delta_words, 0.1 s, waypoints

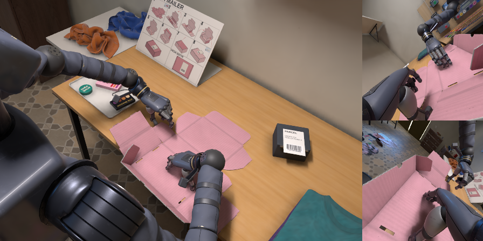R 35 957 626, -1 100 3, -71 -3 71, 96, tips 16 -12 122, 21 106 124, 4 106 125, -13 107 122, -28 104 102. L -31 914 830, 34 91 -23, -74 41 53, 45, tips 14 -5 118, 15 -85 119, 6 -44 75, -10 -40 66, -21 -39 59. Base. Camera 1752, 3 73 68, 100 -4 0

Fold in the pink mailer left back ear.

R left 1 down 10 near 4 tipnear 1 close 8t501504501i500499500m501494501r500500500 L right 19 up 19 near 20 tipnear 1 close 6t501494499i500500500m500500500r500500501l500500499 B500500500
